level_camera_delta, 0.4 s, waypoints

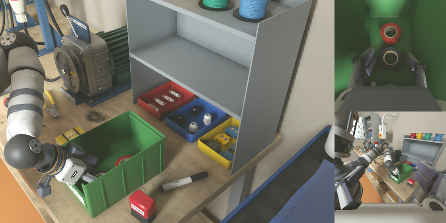R -263 318 167, -3 7 100, 100 -5 4, 120. L -170 633 552, 47 77 43, 67 0 -74, 80. Camera 677, 0 62 79, 100 0 0

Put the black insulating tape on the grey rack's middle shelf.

R500500500500500500500 L501512501501500499500
